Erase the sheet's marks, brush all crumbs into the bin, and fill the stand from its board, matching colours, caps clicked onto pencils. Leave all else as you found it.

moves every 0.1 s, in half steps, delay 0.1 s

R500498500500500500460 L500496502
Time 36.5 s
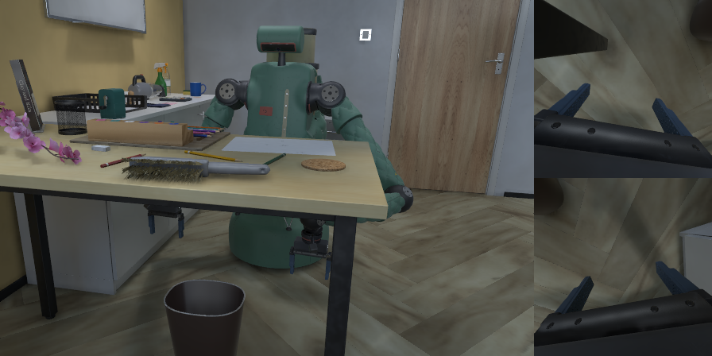C516 R409657605500600500404500527110e392647720 L542672561500600500404500527110e639626640

R504498484500500500460e487488485 L492498515
R511500462499498498460e466468463 L483500537
R516502432499496498460e450448436 L470504565
R524504411499496496465e448434416 L461504585
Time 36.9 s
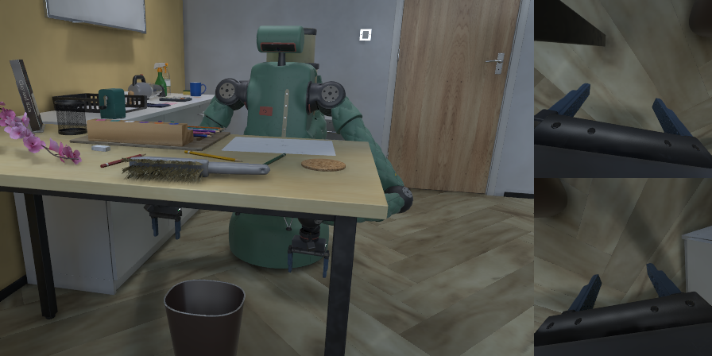C516 R411657599501600500404501526069e389645717 L540672565500600500404500527110e639627641

R523502396499496496500e458428401 L456504596
R501504502500500498500 L506496485
hold
hold
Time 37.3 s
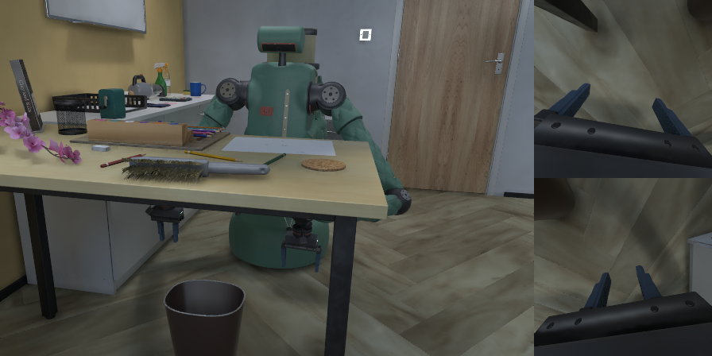C516 R414659595502600501403502525045e386641711 L538673571500600499404500527110e639630645

hold
hold
R508498469485500504500e480484489 L491498527
R518498434469498507500e478478480 L483500555
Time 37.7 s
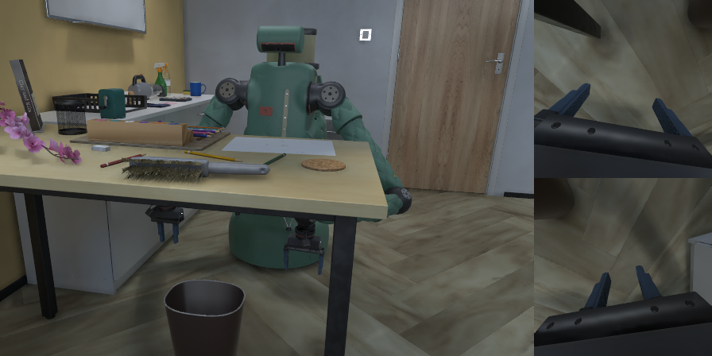C516 R415660594502600500403502525045e386641711 L537673572500600500404500527110e639629644

R498496500500500500500 L501496494
R500500500 L511494464
L509494469
hold
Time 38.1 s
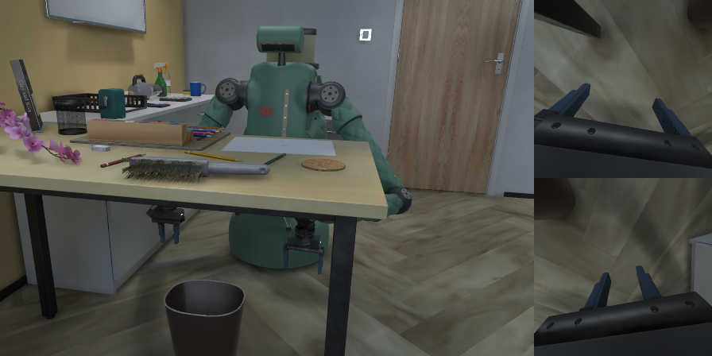C516 R415660594502600500403502525045e386641711 L537673571500600500404500527110e639629644

hold
hold
B500508504
B499523513
B497539522
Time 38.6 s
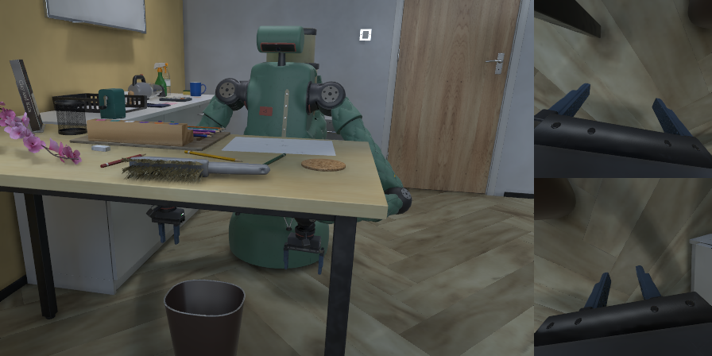C516 R418660593503600500403503524045e390641708 L541673570501600500404501526110e644629644

B496548526
B497548526
B498540522
B499524514
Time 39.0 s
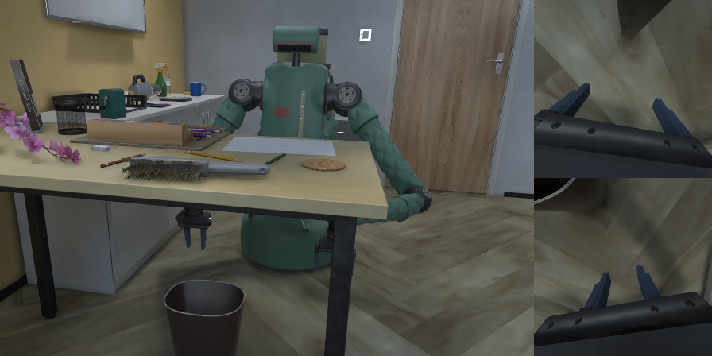C516 R448659582502600500401502517045e412641695 L572673568500600500402500519110e670629650

hold
hold
hold
hold
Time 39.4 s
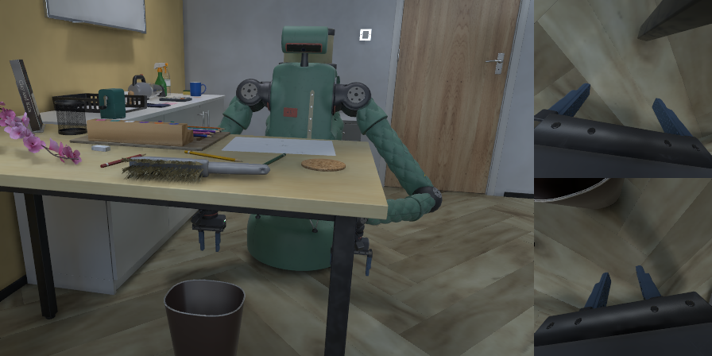C516 R454660580502600500401502516045e415641694 L578673568500600500402500518110e673629651

hold
hold
hold
R490498475494500499500e475476484 L504502528
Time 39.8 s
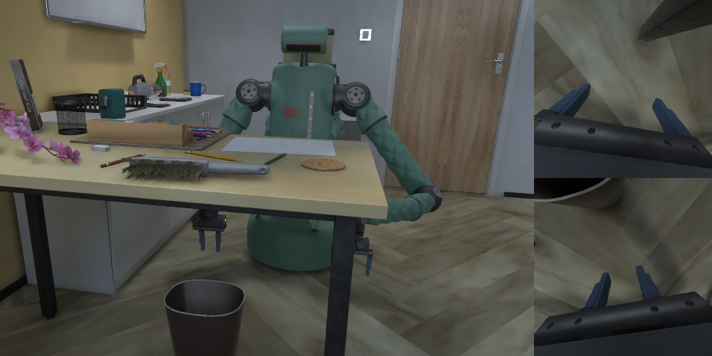C516 R455660580502600500401502516045e415641694 L579673568500600500402500518110e673629651

R476500447490500500500e468464472 L507506557
R462500421486500499500e481468458 L510510585
R457502405486500499500 L512512602
R453502396488500497500 L516516613
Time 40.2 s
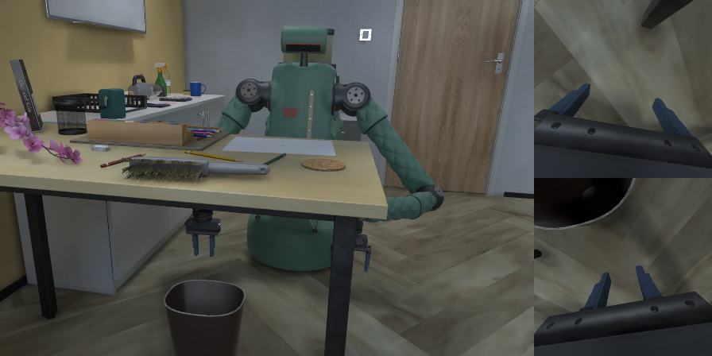C516 R448661566503600493401504515045e410635687 L581675584500600500402500518110e680629660

R454500394493498496500 L514516612
R453502398499498496500 L515516610
R453502398503500495500 L514516612
R452502400507500496500 L514516612
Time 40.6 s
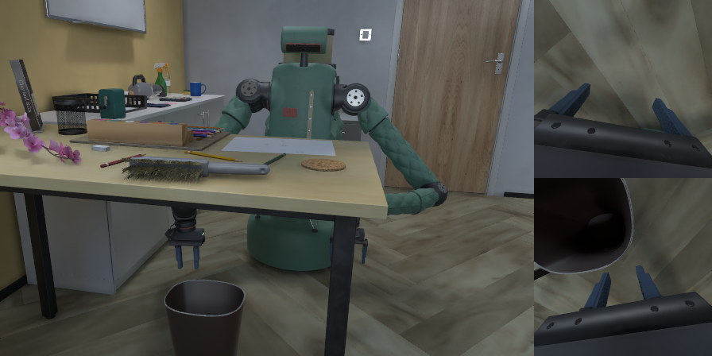C516 R438662545506599492401507515045e414628672 L584679606500600500402500518110e690629674

R456502403510500494500 L514516614
R461500414509500496500 L516516615
R470498435507500498500 L515514610
R482498463502500499500 L512512594
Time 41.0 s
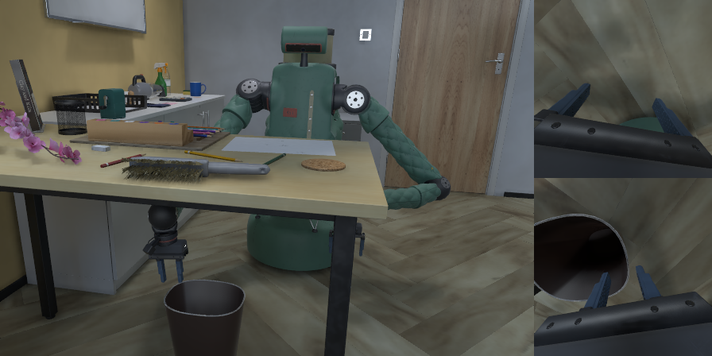C516 R430662528510600498402510515045e420617654 L587683629500600500402500518110e698626687

L511510575
R498498500 L504504542
hold
hold
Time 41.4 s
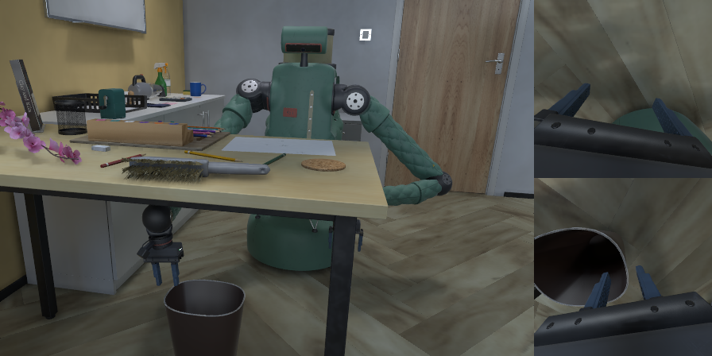C516 R429662526510599498402510515045e421616652 L588684639500600500402500518110e702624693

hold
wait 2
R502494500 L502496500
hold
hold
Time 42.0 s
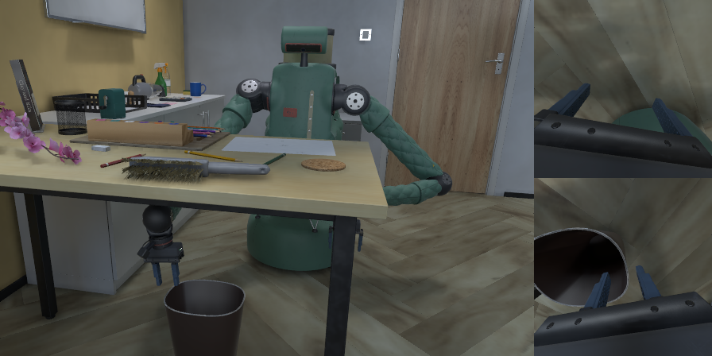C516 R429662526510599498402510515045e421616652 L588684639500600500402500518110e702624693

L500496502
hold
R500504502
R501534506500504500500
R502570511500508500500
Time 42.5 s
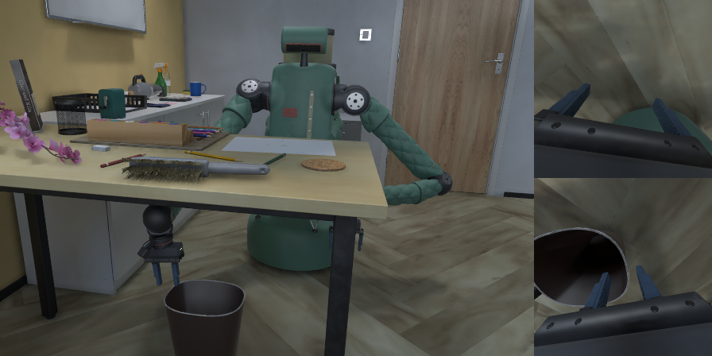C516 R429663526510600498402510515045e421616652 L588684639500600500402500518110e702623693

R502586509
R501578504
R500546502
hold
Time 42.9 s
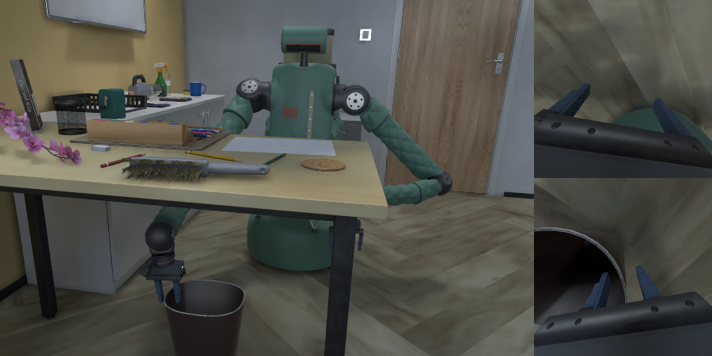C516 R430680527510599498402510519045e424620654 L589684639500600500402500518110e702623693

hold
R500496500
hold
hold
R500496500500500500460
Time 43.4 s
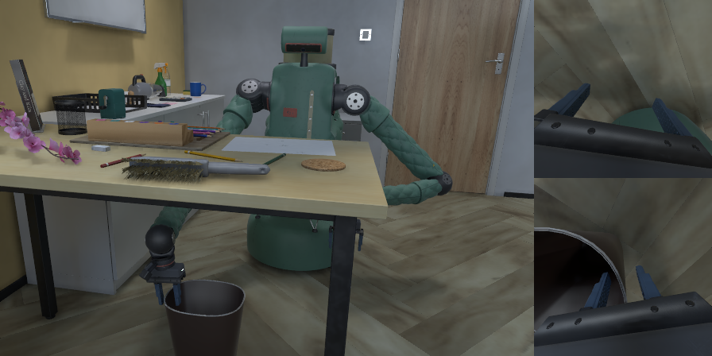C516 R430680527510600498402510519045e425621654 L589684639500600500402500518110e702623693

R500496502500500500460
R500496502500500500461
R500498502
hold
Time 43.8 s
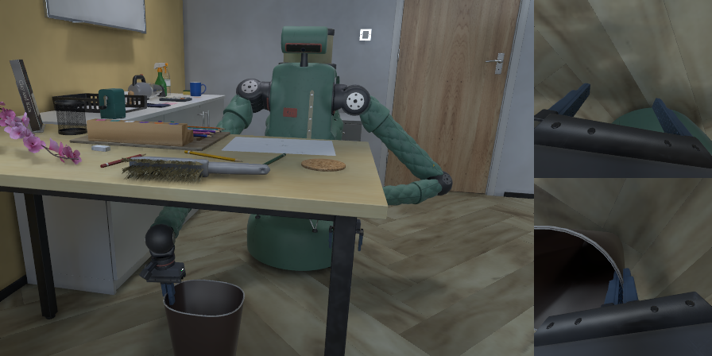C516 R430680527510599498402510518003e425621654 L589684639500600500402500518110e702623693

hold
hold
hold
R500480500
R503460503
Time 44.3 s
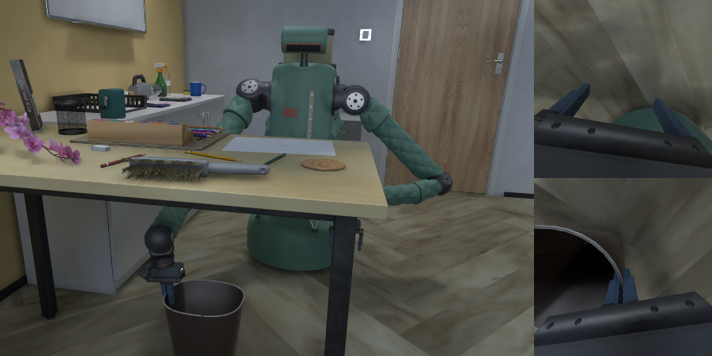C516 R430679527510599498402510519003e425621654 L588684639500600500402500518110e702624693

R516438512
R533432526
R555450544
R574478559e497536545
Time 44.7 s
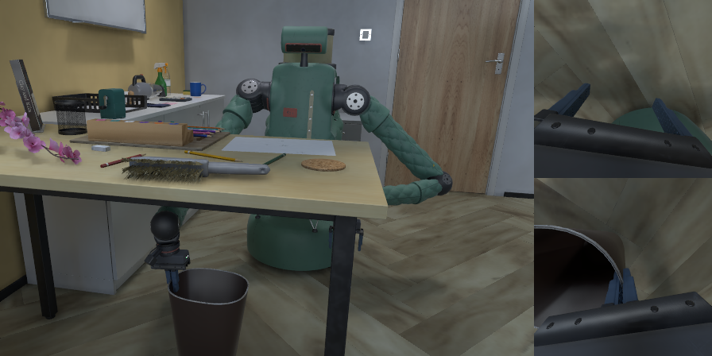C516 R436668532509600498402509519003e422623658 L589684639500600500402500518110e702623693

R586494570
R586496570
R588498571
R586498568
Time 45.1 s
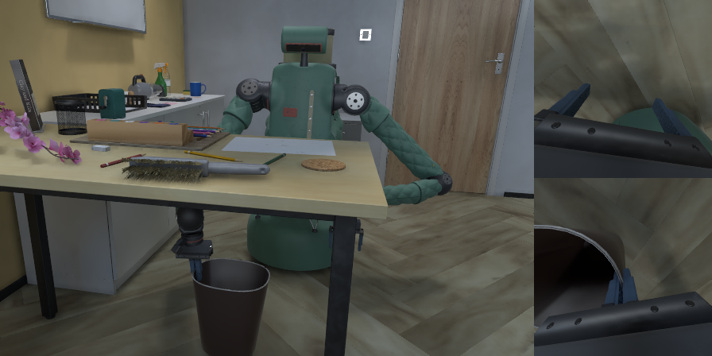C516 R453668546508600498402509519003e423631668 L589684639500600500402500518110e702623693

R588498571
R584496568
R586498568
R584498568
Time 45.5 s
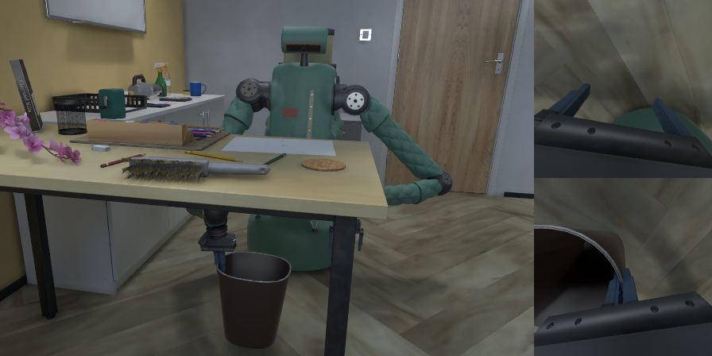C516 R471668560508600498402509519003e427639677 L589684639500600500402500518110e702623693

R586498570
R586496568
R584500568
R576506561
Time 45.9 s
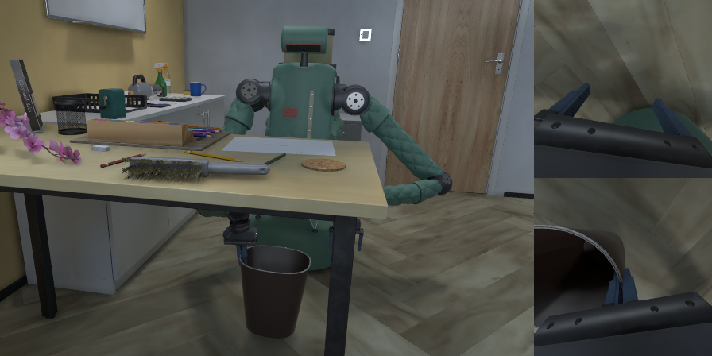C516 R488668573508600498402509519003e432646684 L589684639500600500402500518110e702623693

R562528550501498496500
R540548532
R517554514
R506550508499500498540
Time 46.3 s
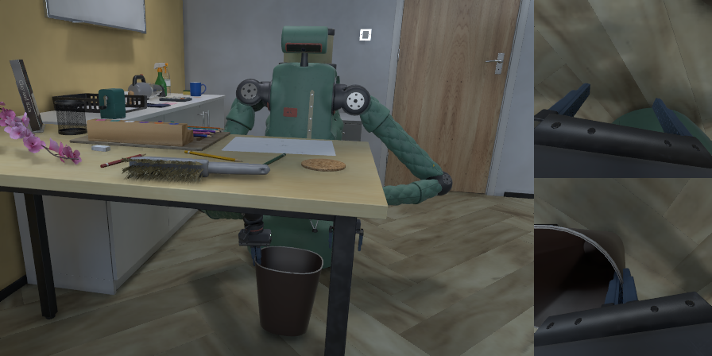C516 R498677581509600499402509518003e436650690 L588684639500600500402500518110e702623693

R500526500499500498540
R498508500500500498540
R500498500500500500521
R500498502
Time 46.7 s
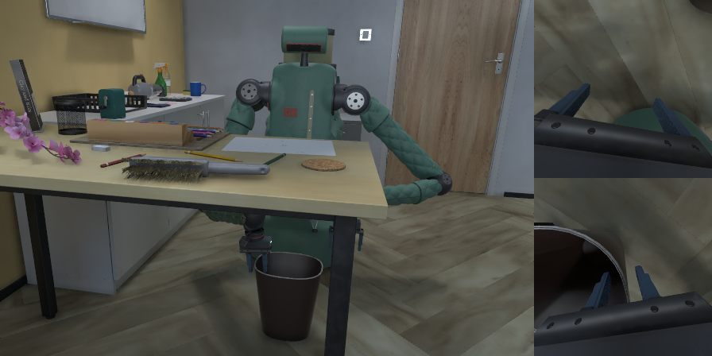C516 R498680581510599498402510518045e436651691 L589684639500600500402500518110e702623693

hold
hold
hold
R500474500
R500446502
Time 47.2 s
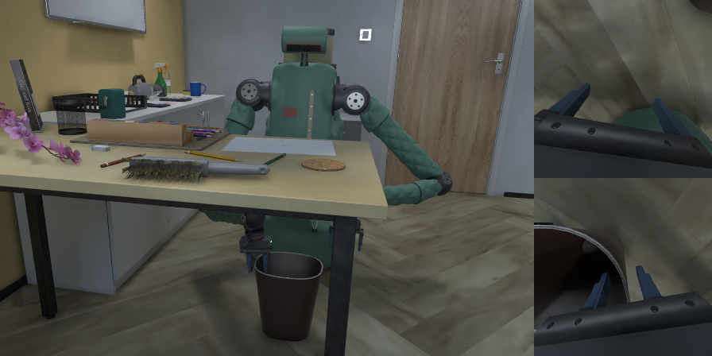C516 R498679581510600498402510518045e436651691 L589684639500600500402500518110e702623693

R497418503
R495408511498500501540e465474473
R490418535493500504540e415454484
R481440563490500508540e384442505
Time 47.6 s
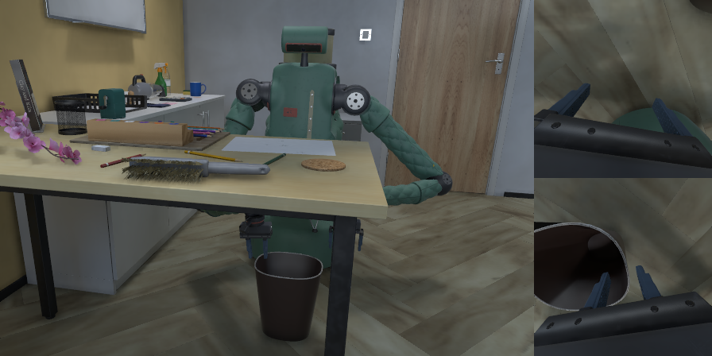C516 R497663584508600495402509518054e428646687 L588684639500600500402500518110e702624693

R477470585488500507540e400460540
R475486595486500509535
R475496597486500509500
R475498595485500511500
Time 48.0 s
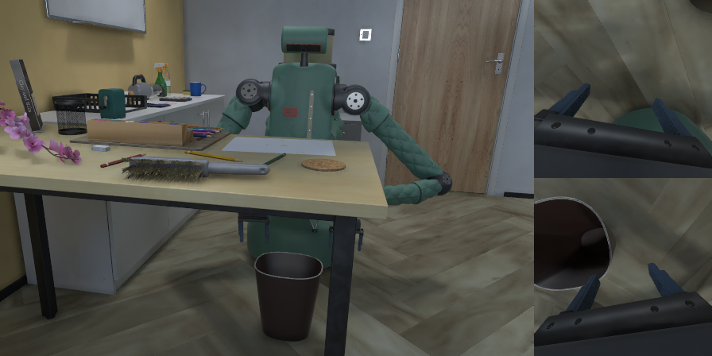C516 R492659602501599486402504517085e411640699 L589684639500600500402500518110e702623693

R478498583487502509500
R483498562490502506500
R490498535495500503500
hold
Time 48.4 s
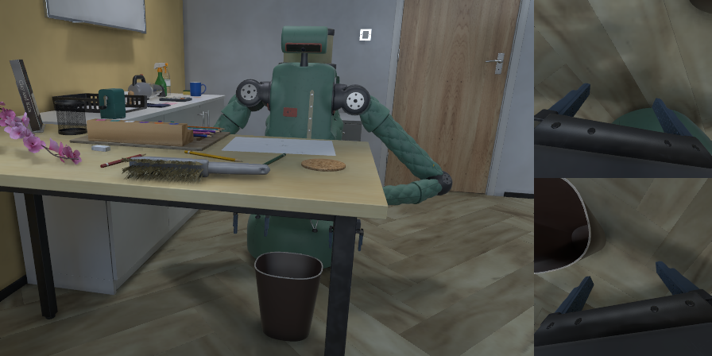C516 R489659615497598479402501518110e405640709 L589684639500600500402500518110e702623693

R500498502
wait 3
R500496500 L500496500
R500490500e499490496 L500490500e501490496
R500482500e499482498 L500482500e501482496
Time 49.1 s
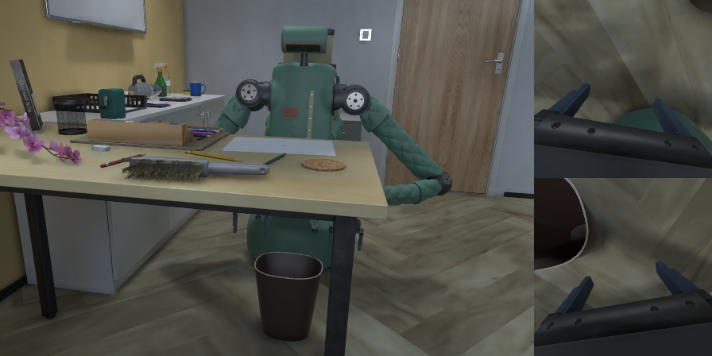C516 R488658615496598479402500518110e404639711 L588684639500600500402500518110e702623692

R500472500e500472498 L500472500e500472498
R500466502e502466500 L500464502e498468500
R500456502e500460498 L500456502e498460500
R500448502e501456496 L500448500e499456498
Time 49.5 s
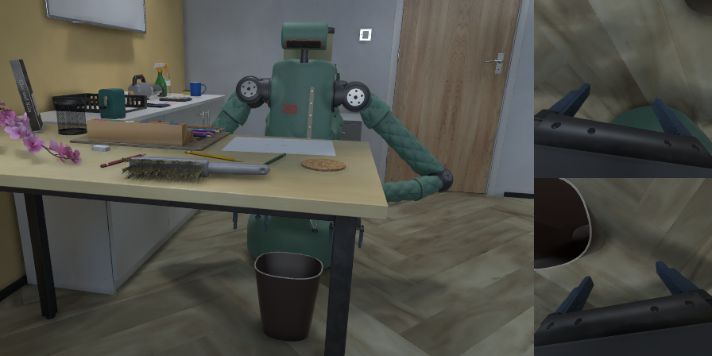C516 R488653615496598479402500518110e404632711 L589678639500600500402500518110e702616692

R500440500e501454494 L500442500e501454496
R500444500e501454494 L500442500e500454498
R500452500e502456499 L500452502e498458500
R500456502e502458500 L500456500e498458500
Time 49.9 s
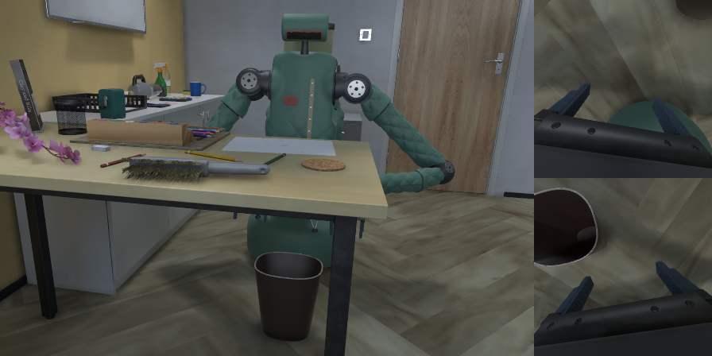C516 R489643615496598479402500518110e404625710 L589668639500600500402500518110e702609692

R500454502e502456500 L500454500e499458498
R498452501e500456498 L500452500e499456498
R498454500e500456498 L500456502e498458500
R500454500e500458498 L500456502e498458500
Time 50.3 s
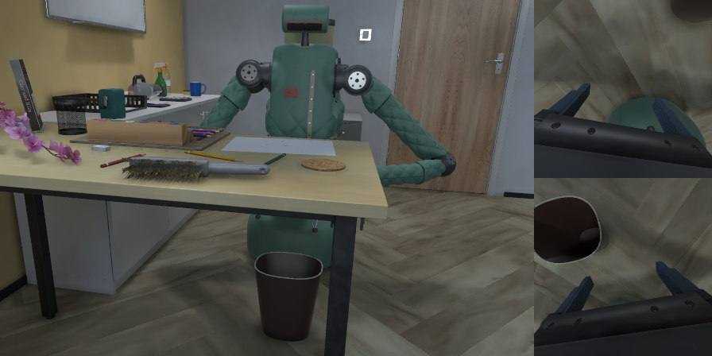C516 R488633615496598479402500518110e404613710 L589658639500600500402500518110e702597692

R500456500e502458499 L500456500e498460500
R500454502e502458499 L500452500e499458498
R500456502e500458498 L498454501e499460498
R500456502e500458498 L498456501e499460498
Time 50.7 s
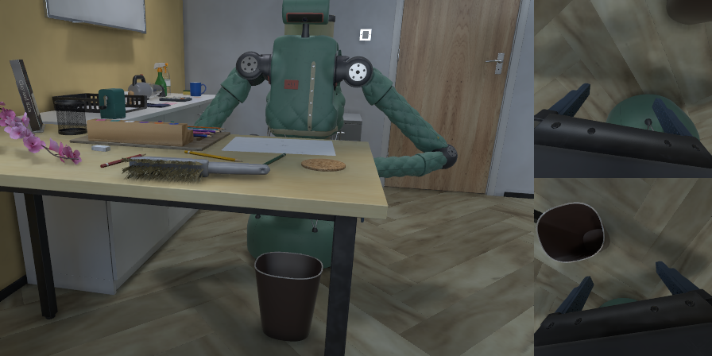C516 R488625615496598479402500518110e404607710 L589650639500600500402500518110e702591692

R500456500e502458499 L500456500e498460500
R500458502e502458500 L500458500e498460500
R500454502e500456498 L500454500e498458500
R500454502e500456498 L500454502e498458500
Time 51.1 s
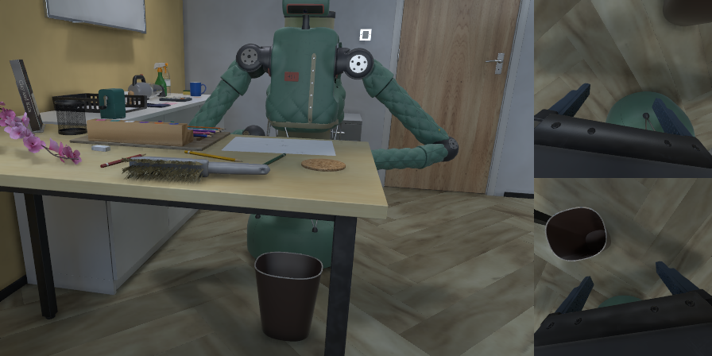C516 R489616615496598479402500518110e404598710 L589642639500600500402500518110e702582692

R500454500e502458499 L500452502e498458500
R500452500e502456499 L500452502e499456498
R498454501e500456498 L500454500e499456498
R498454501e500456498 L500454500e499458498
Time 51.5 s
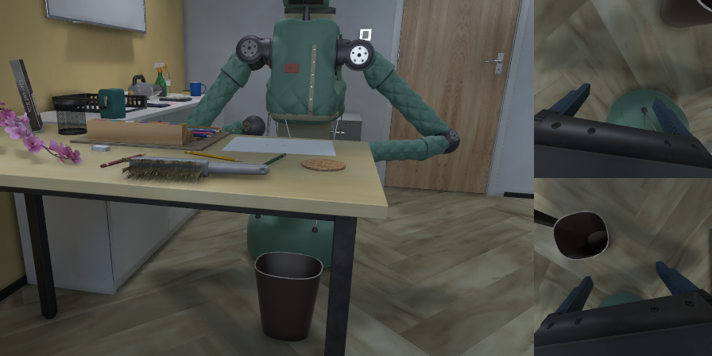C516 R489607615496598479402500518110e404589710 L589633639500600500402500518110e702573692

R500456502e500456498 L500454502e498458500
R500454500e502456499 L500454502e498458500
R500452502e502456499 L500452502e498458500
R500456502e502458499 L498456500e497460497
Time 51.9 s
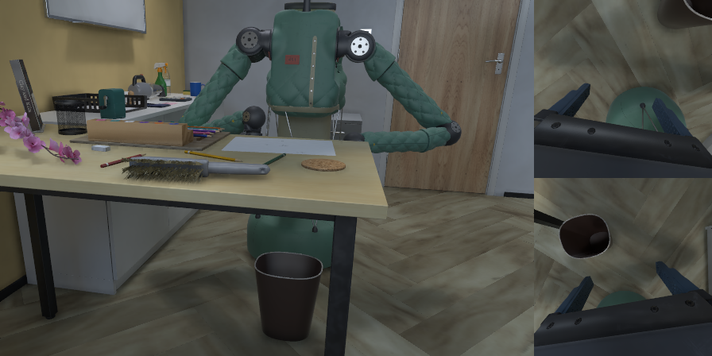C516 R488597615496598479402500518110e404578710 L589622639500600500402500518110e702562692

R500456502e500456498 L498456501e497458497
R500456502e500456498 L500456502e498458500
R500460502e502458500 L500458502e498460500
R500466502e501460502 L500466500e496462501
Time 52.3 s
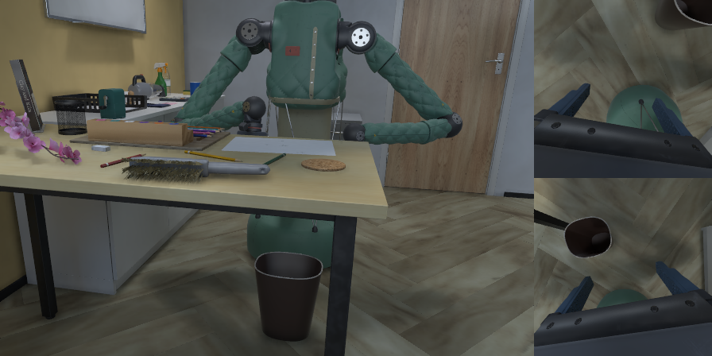C516 R489590615496598479402500518110e404571710 L589615639500600500402500518110e702555692

R498474500e502470500 L500476500e496472499
R498486500e502484499 L500486502e498486500
hold
R500496502
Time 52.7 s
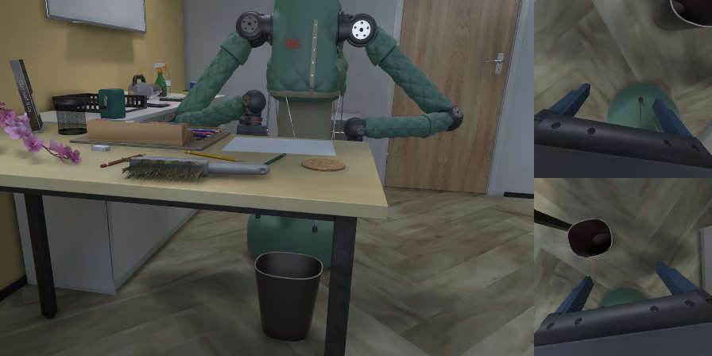C516 R489585615496598479402500518110e404565711 L589610639500600500402500518110e702549692

hold
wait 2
R500496502 L500494502
R500490502 L500490502
R500482502e501486496 L500482500e499488498
